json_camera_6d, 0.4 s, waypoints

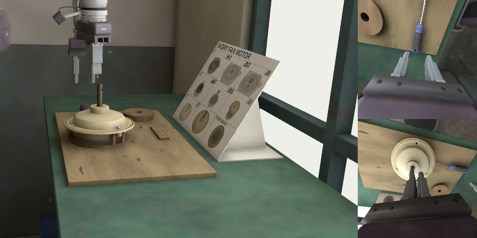R -220 -130 1230, -4 96 28, -63 -24 74, 9. L -292 -125 1463, -7 96 27, -95 2 -30, 40. Base. Camera 1238, 6 -96 -27
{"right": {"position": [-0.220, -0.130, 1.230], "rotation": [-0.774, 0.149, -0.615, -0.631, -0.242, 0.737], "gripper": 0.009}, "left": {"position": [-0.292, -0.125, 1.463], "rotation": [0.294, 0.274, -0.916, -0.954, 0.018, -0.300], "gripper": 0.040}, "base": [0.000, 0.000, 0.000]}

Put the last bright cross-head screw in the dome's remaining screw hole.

{"right": {"position": [-0.274, -0.062, 1.217], "rotation": [-0.927, 0.056, -0.371, -0.372, -0.272, 0.888], "gripper": 0.000}, "left": {"position": [-0.292, -0.125, 1.463], "rotation": [0.294, 0.274, -0.916, -0.954, 0.019, -0.300], "gripper": 0.040}, "base": [0.000, 0.000, 0.000]}
